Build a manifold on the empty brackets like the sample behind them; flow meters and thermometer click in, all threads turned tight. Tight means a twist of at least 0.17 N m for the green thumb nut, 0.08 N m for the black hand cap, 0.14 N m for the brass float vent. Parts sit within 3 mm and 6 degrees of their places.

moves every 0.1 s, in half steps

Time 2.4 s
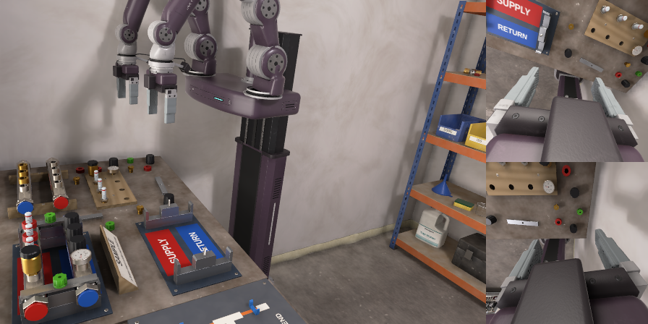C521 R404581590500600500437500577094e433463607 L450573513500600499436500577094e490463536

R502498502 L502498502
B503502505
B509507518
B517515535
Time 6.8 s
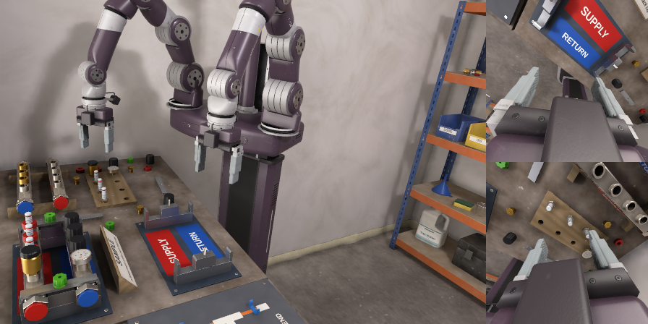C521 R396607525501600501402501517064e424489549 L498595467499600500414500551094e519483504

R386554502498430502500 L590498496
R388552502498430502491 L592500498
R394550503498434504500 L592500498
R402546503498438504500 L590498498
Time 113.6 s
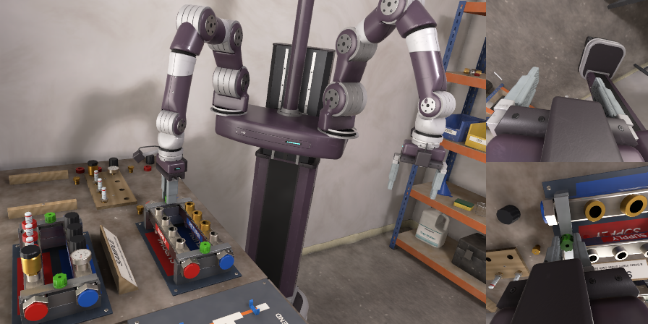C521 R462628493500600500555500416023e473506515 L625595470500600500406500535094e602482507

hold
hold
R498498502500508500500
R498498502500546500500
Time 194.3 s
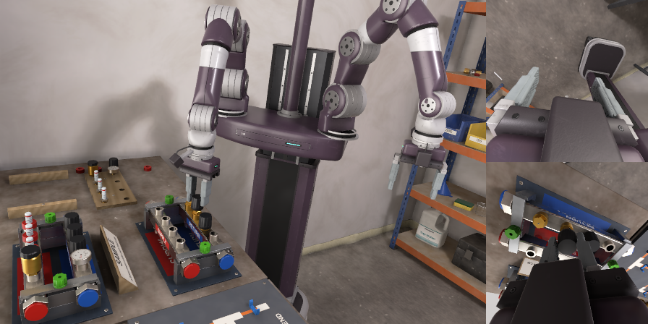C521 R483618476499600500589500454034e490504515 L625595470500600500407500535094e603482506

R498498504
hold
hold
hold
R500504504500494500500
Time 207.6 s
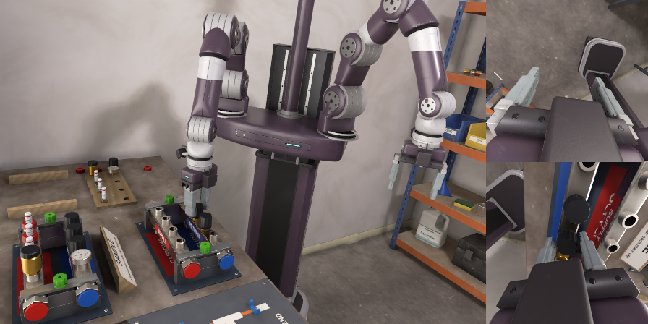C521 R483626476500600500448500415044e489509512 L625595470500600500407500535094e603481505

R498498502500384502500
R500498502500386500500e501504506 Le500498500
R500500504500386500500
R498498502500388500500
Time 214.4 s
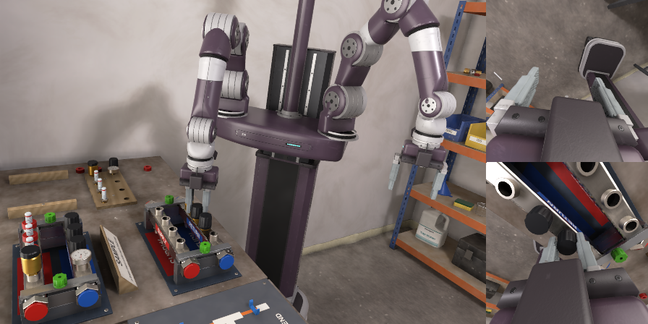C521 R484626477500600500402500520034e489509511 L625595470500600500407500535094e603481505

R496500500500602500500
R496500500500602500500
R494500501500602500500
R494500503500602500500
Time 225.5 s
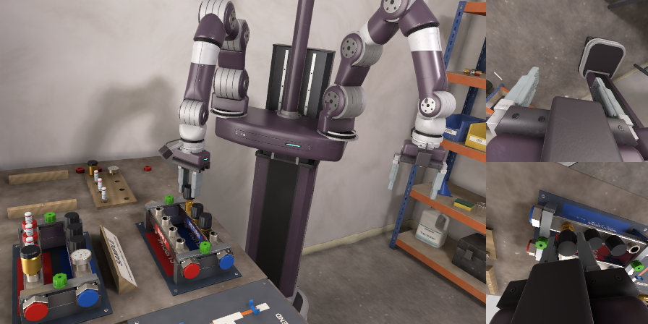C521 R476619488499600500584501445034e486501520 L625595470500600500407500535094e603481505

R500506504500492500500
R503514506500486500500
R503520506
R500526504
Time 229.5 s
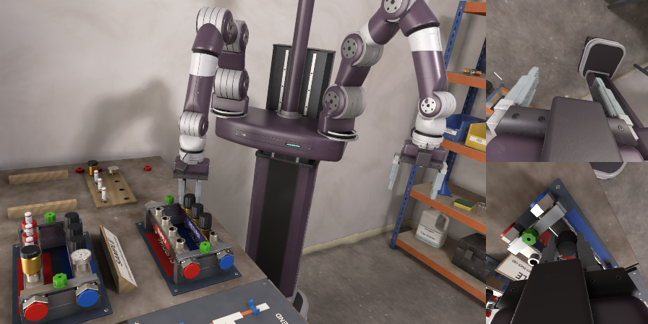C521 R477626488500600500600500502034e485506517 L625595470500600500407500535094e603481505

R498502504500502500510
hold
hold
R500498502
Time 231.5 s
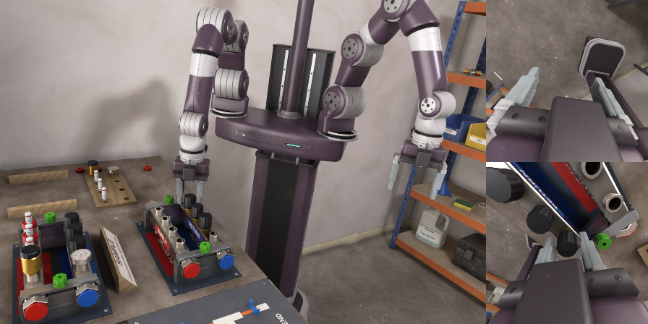C521 R477626488500600500400500494044e485506517 L625595470500600500407500535094e603481505

R498498502500386500500
R498498504500386500500
R500500504500386502500
R500500502500386502500
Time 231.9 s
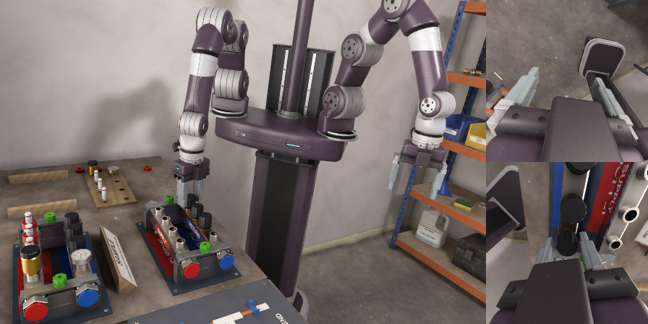C521 R477626489500600500440500420044e485506517 L625595470500600500407500535094e603481505

R500498502500386500500
R498498502500386500500
R498498502500386500500
R500500502500386500500
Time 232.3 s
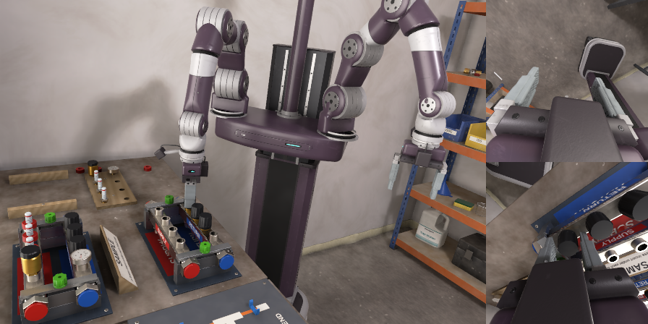C521 R477626489500600500523500403044e485506517 L625595470500600500407500535094e603481505

R500500502500388500500
R498498502500386500500
R498498502500404500500
R500498502498440500500
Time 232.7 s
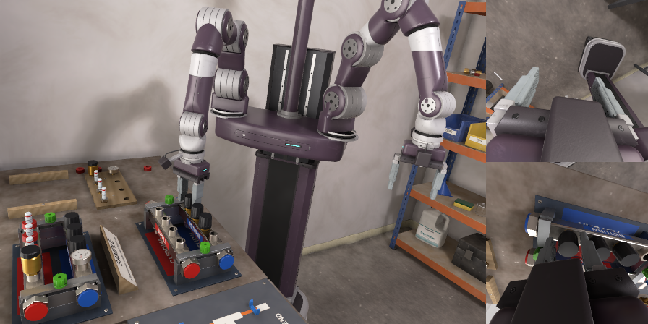C521 R477626489500600501583500445044e485506516 L625595470500600500407500535094e603481505

R500498502498470500487
hold
hold
hold
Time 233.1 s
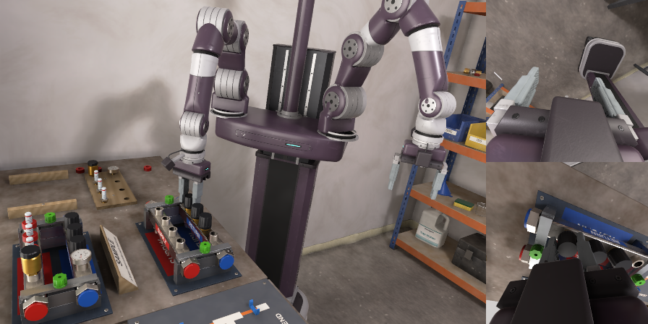C521 R477626489500600500588500452034e485506516 L625595470500600500407500535094e603481505

R498498502500528500500
R498498502500574500496
R498498502500608500500
R496498502500616500500
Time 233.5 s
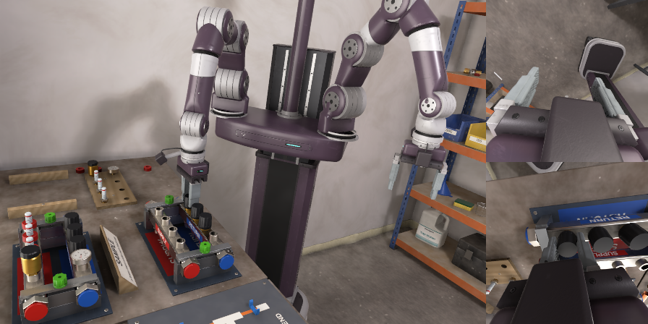C521 R477626488500600500546500411034e485506516 L625595470500600500407500535094e603481505

R496498502500616500500
R496498502500618500500
R496498502500616500500
R496498504498616500500
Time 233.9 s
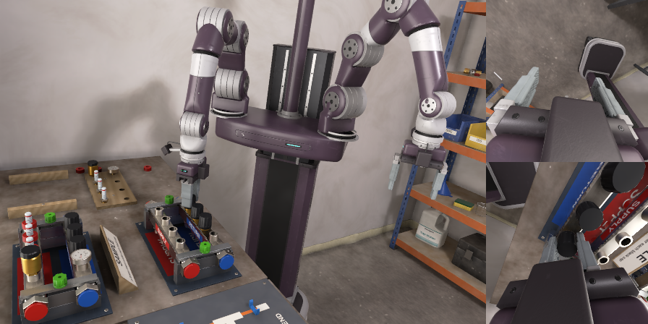C521 R477626488500600500459500409034e485506516 L625595470500600500407500535094e603481505

R496500504498616500500
R496500504500616500500
R496500504500618500500
R496500504500618500500
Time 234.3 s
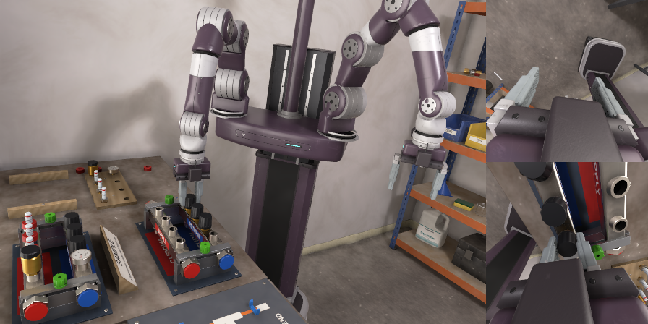C521 R477626488500600500403500474034e485506516 L625595470500600500407500535094e603481505

R498500504500616500500
R498500504500618500500e501504508 Le500498500
R498500504500618500500
R498500504500616500500
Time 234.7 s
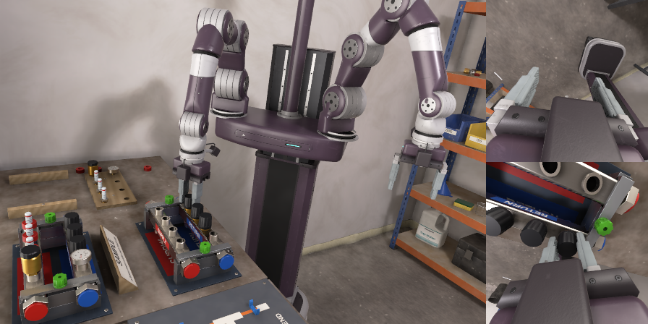C521 R477626488500600500419499559034e485507517 L625595470500600500407500535094e603481505

R498500504500616500500
R498500504498618500500
R498500504498618500500
R498500504500616500500
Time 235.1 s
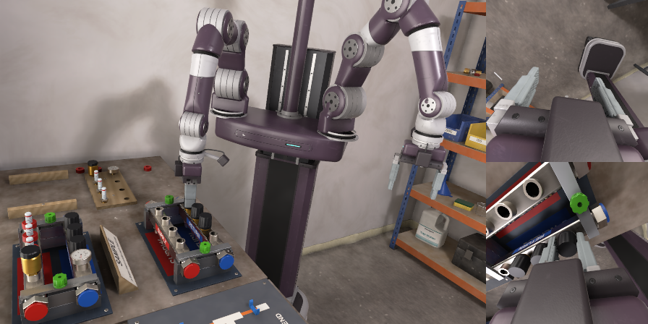C521 R477626488500600500495500600034e485507517 L625595470500600500407500535094e603481505

R498500504500618500500
R498500504498616500500
R498500504498618500500
R498500502500616500500
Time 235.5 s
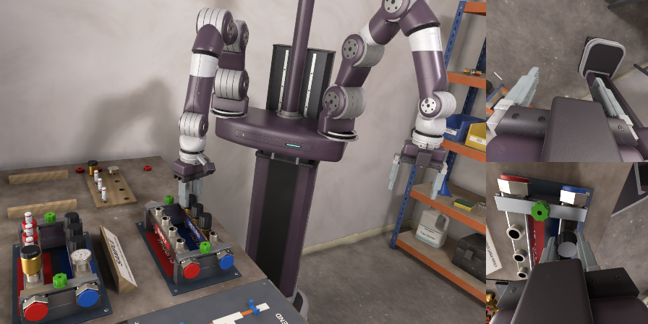C521 R477627489500600500575500567034e485507517 L625595470500600500407500535094e603481505

R498500502500616500500
R498500502498616500500
R498500502498590500500
R498498502500544500500
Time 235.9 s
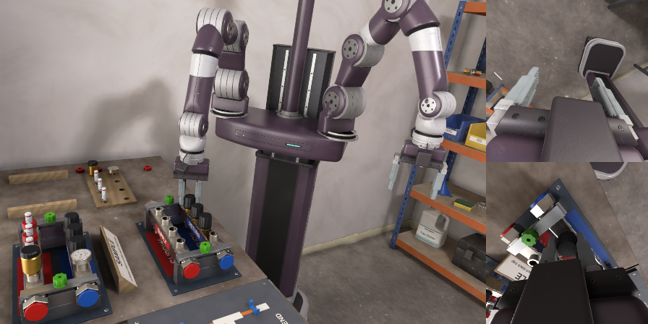C521 R477627489500600500600500500034e485507517 L625595470500600500407500535094e603481505

hold
hold
R498498502500500500510
hold
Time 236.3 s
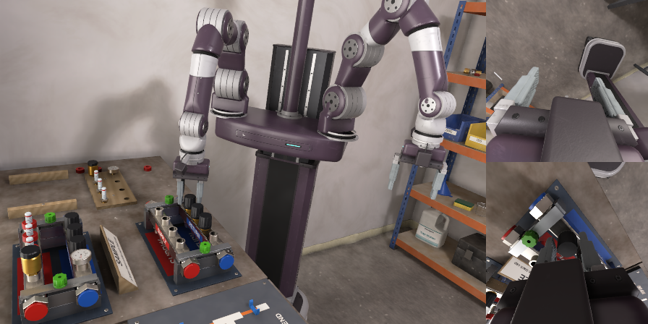C521 R477627489500600500600500498044e485507517 L625595470500600500407500535094e603481505

hold
hold
R500500502500492500500
R500500502500450500500
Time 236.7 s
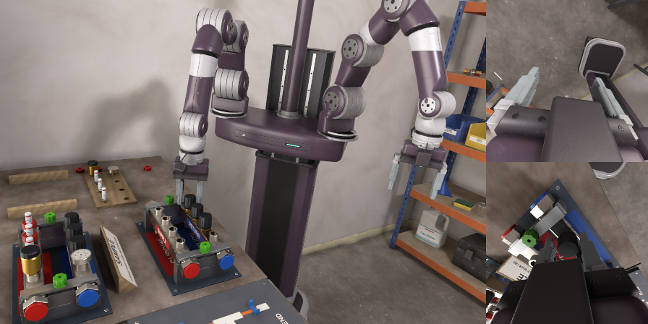C521 R477627489500600501600500505044e485507517 L625595470500600500407500535094e603481505

R500498502498408500500
R498498502498390500500
R498498502500386500500
R500498502500384500500
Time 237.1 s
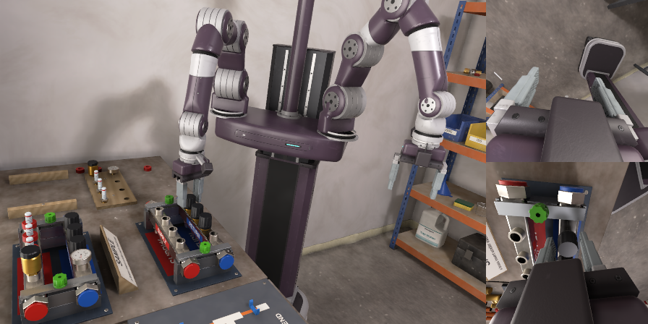C521 R477626488500600500563500578044e485506517 L625595470500600500407500535094e603481505

R500500502500386500500
R498500504500388500500
R498498502500386500500
R500498502500384500500
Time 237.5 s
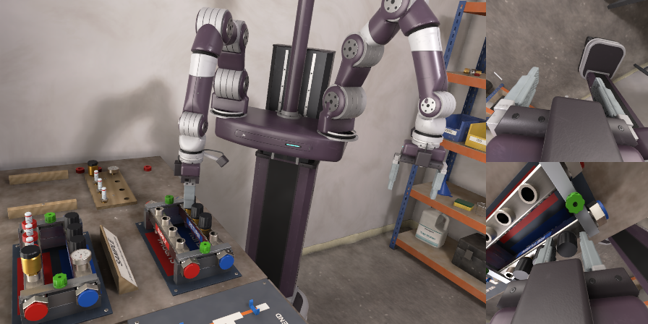C521 R477626488500600500481500598044e485506517 L625595470500600500407500535094e603481505

R500498502500386500500
R500498502500386500500
R498498502500384502500
R498500504500386502500
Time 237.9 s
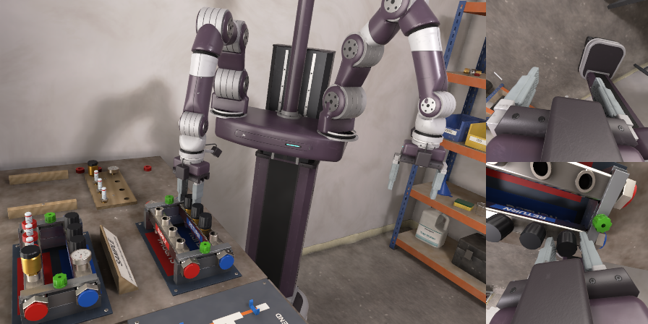C521 R477626488499600500413500549044e485506517 L625595470500600500407500535094e603481505

R500500502500386500500
R500498502500386500500
R498498502500386500500
R498498502500386500500
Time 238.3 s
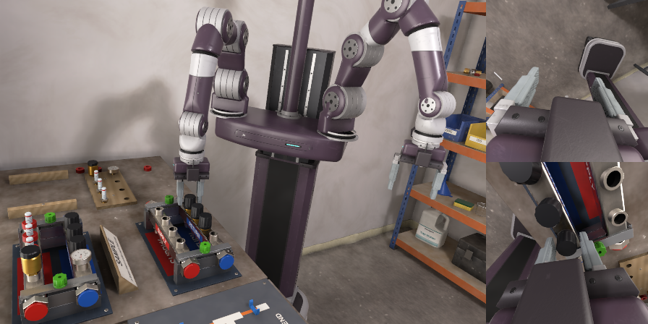C521 R477626489500600500406500465044e485506516 L625595470500600500407500535094e603481505

R500498502500386500500
R500498502500386500500
R500498502500388500500
R498498500500388502500
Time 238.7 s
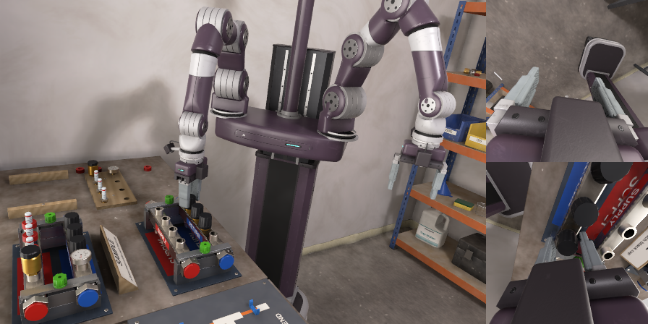C521 R477626489500600500466500406044e484506516 L625595470500600500407500535094e603481505

R498500502500386502500
R500500502500386500500
R500498502500386500500
R498498502500386500500
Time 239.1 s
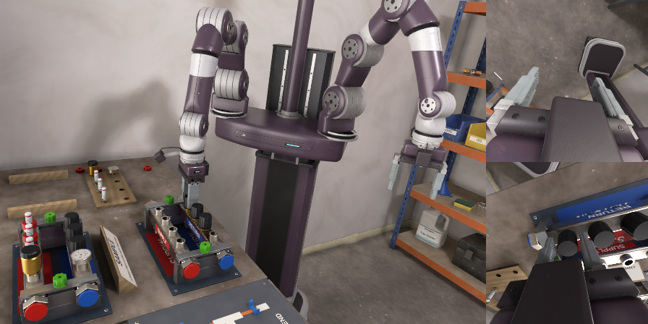C521 R477626488499600500550501413044e485506516 L625595470500600500407500535094e603481505

R498498502500392500500
R500498502500424498500
R500498502500458498487
R498500502498482500500
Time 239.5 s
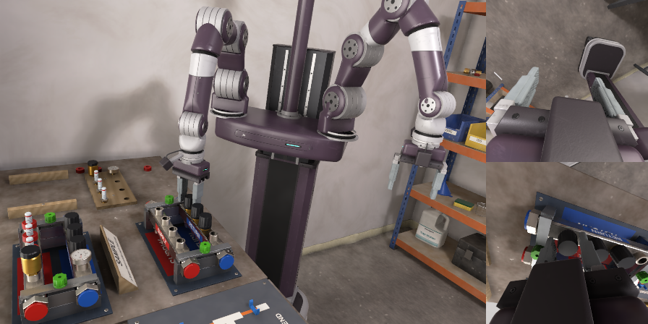C521 R477626488500600500586500448034e484506516 L625595470500600500407500535094e603481505

hold
R498500504500500500500
R498500504500508500500
R498500504500550500496
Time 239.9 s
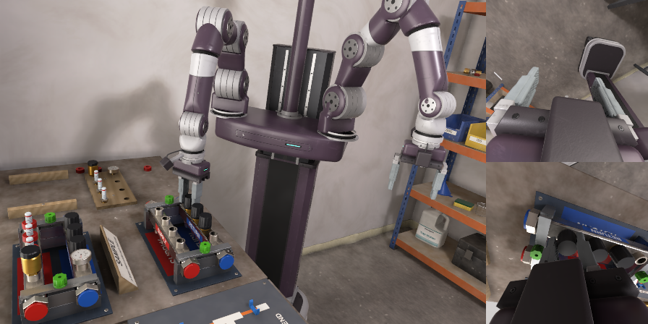C521 R477626488500600500582500443034e485506516 L625595470500600500407500535094e603481505

R498500504500594500500e501504506 Le500498500
R498500504500614500500
R498500504500616500500
R498500504500616500500
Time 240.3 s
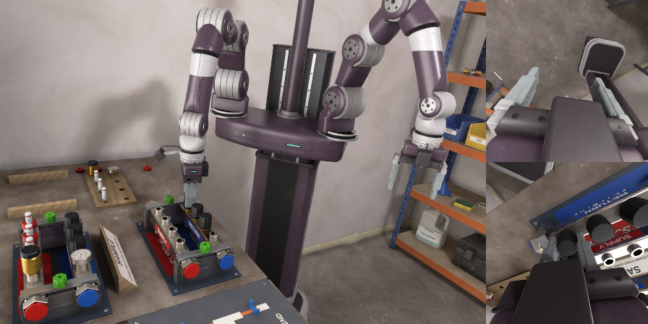C521 R477626488500600500512500401034e485506517 L625595470500600500407500535094e604481505

R500500502500616500500
R500500502500616500500
R500500502498616500500
R498500502498616500500
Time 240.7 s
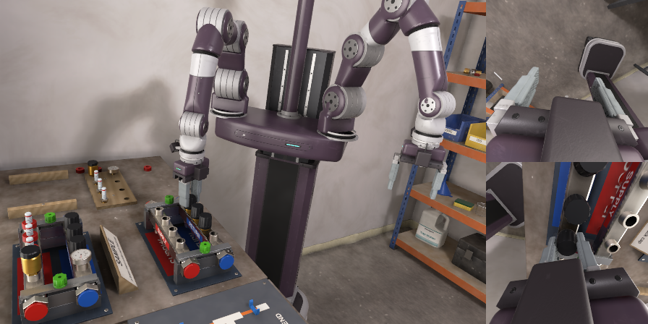C521 R477626489500600500430500428034e485506517 L625595470500600500407500535094e603481505

R498500502500616500500
R498500500500616500500
R498500500498618500500
R498500500498616500500
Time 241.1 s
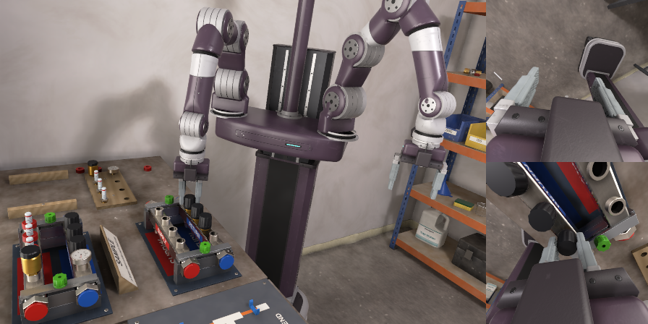C521 R477626489500600500400500508034e485506516 L625595470500600500407500535094e603481505

R498500500498616500500
R496500500498618500500
R496500500500616500500
R496500500500616500500
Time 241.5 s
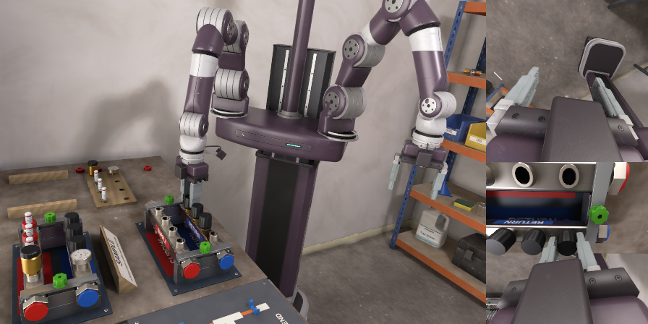C521 R477626489500600500444500583034e485506516 L625595470500600500407500535094e603481505

R496500500498616500500
R496500502500616502500
R496500502500616500500
R496500502498616500500
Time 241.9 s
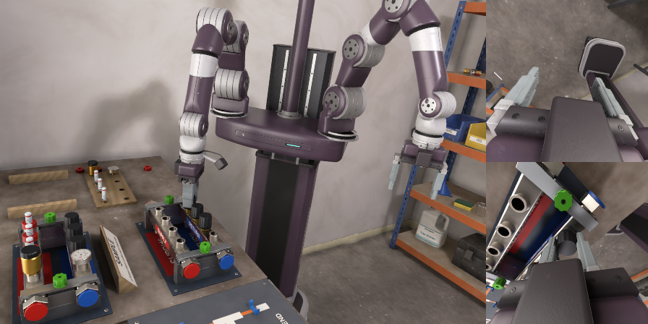C521 R477627488500600500528500596034e485506516 L625595470500600500407500535094e603481505

R494500503500616502500e503504506 Le500498500
R496500502500616500500
R496500504500616500500
R496500504500616500500
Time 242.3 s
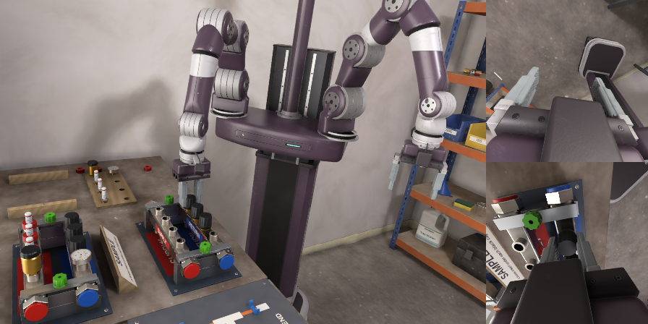C521 R477627488500600500592500539034e485507517 L625595470500600500407500535094e603481505

R496500504500610500500
R496500504500566500500
R496500504500522500500
hold
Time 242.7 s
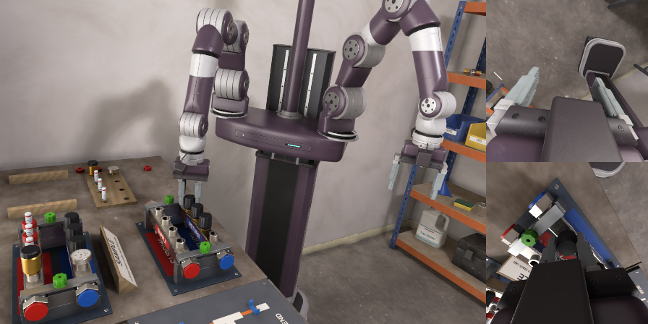C521 R477627488500600500600500499034e485507517 L625595470500600500407500535094e603481505

hold
R496500504500498500510
hold
R498498502
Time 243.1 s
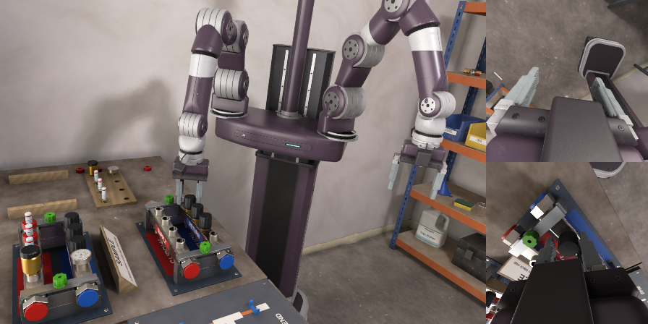C521 R476627489500600500600500499044e484507517 L625595470500600500407500536094e603481505

hold
R500498502500474500500
R500498502500428500500
R500498502500396500500
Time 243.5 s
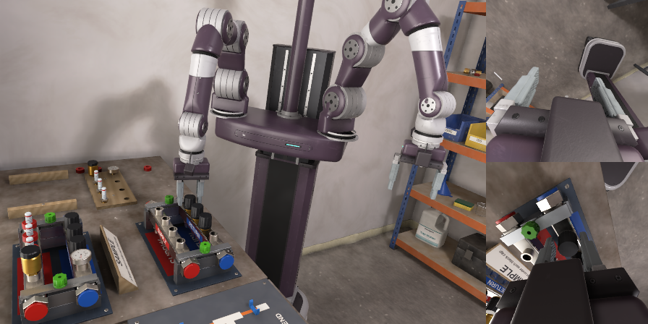C521 R477627488500600500594500534044e485507517 L625595470500600500407500535094e603481504

R498500502500386500500
R498500502500386500500
R500498502500388500500
R500498502500388500500
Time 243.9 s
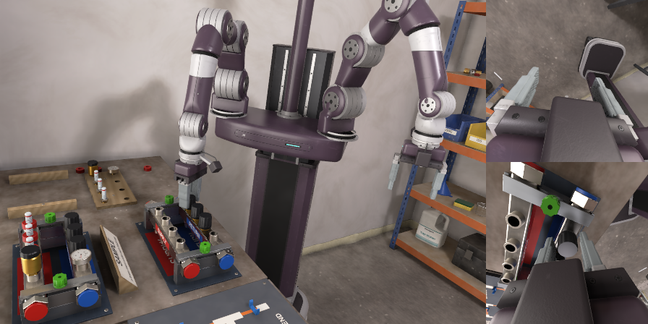C521 R477627488500600500535500594044e485507517 L625595470500600500407500535094e604481504

R498498502500386500500
R498498504500386500500
R500500504500386500500
R500500502500386500500
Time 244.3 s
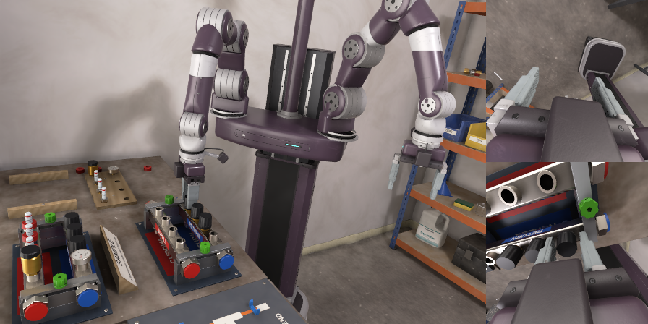C521 R477627489499600500451500587044e485507517 L625595470500600500407500535094e604481504

R500498502500386500500
R498498502500386500500
R498500502500388500500
R500500504500406500500
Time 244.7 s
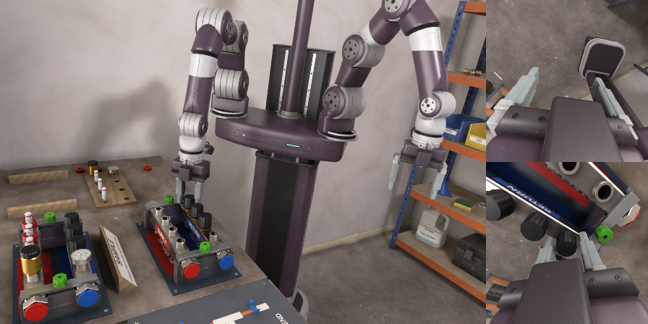C521 R477627489500600500402500521044e484506516 L625595470500600500407500535094e604481504

R500498502500440500500
R498498502500470500487
R498498502
hold
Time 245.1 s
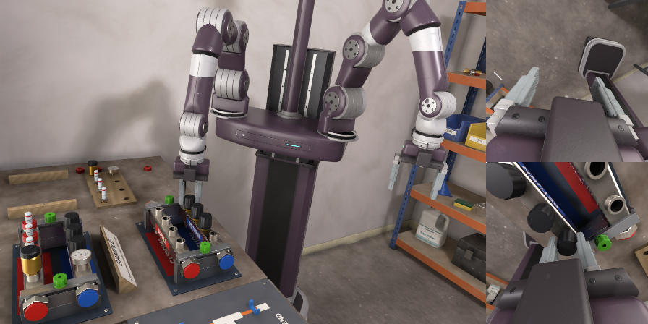C521 R477627489500600500400500500034e484506516 L625595470500600500407500535094e604481504

hold
R496498502500522500496
R496498502500562500500
R496498502500590500500
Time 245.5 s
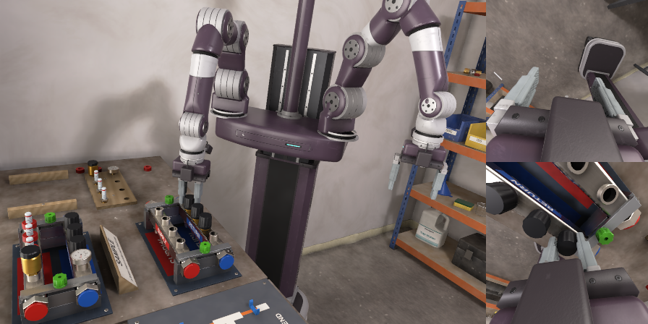C521 R477627489500600500405500530034e484506516 L625595470500600500407500535094e604481504

R496498502500598500500
R496498502500600500500
R496498502500600500500
R496498502500600500500
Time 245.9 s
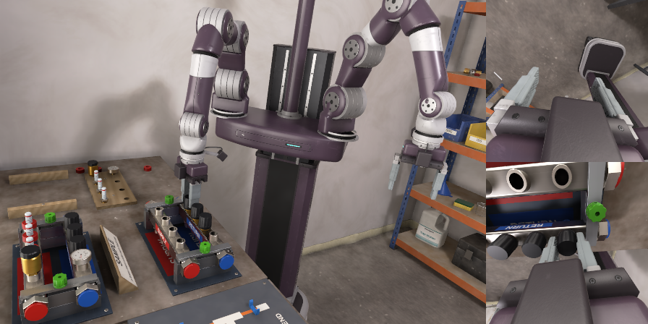C521 R477627489500600500450500587034e485506516 L625595470500600500407500535094e603481505

R494498503500600500500e501504506 Le500498500
R494498503500600500500
R494498503500602500500
R494498505500580500500
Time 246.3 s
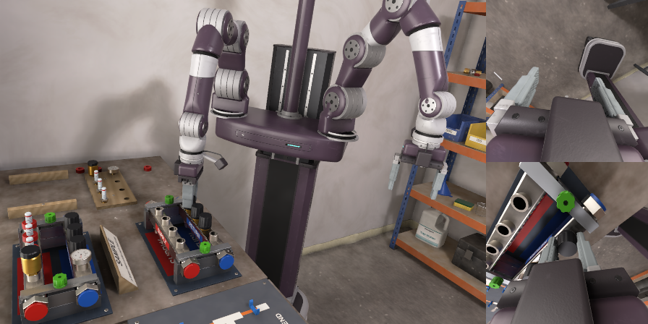C521 R477627488500600500520500598035e485507517 L625595470500600500407500535094e603481504

R496498504500540500500
hold
hold
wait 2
R500498502500502500512
